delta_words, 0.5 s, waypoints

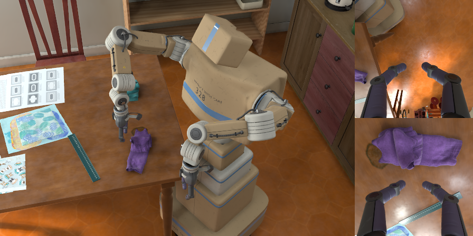R -225 1395 1244, 0 100 0, -12 0 -99, 33, tips 0 -25 146, 0 25 147. L 47 1329 900, -7 100 -3, 24 -1 -97, 30, tips 0 24 146, 0 -23 147. Base. Camera 2265, 1 72 70, 100 -1 0

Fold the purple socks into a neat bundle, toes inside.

R right 42 down 18 near 15 tipaway 17 tipright 3 open 1t500500500i500500500 L near 1 open 1t500500500i500499500 B500500500
